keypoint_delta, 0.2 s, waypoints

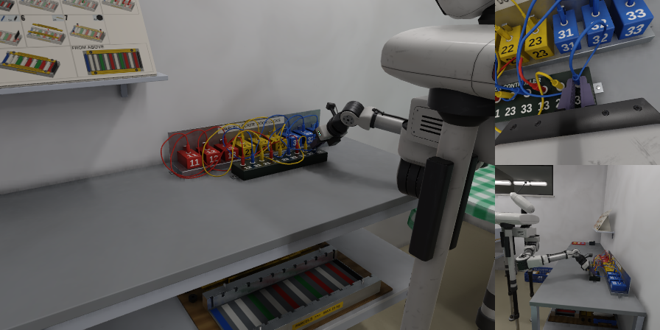R 251 453 1379, -39 67 63, 85 0 52, 11. Base. Camera 511, 0 36 93, 100 0 0

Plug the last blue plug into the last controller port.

R498487504495502496507502503 B500500500
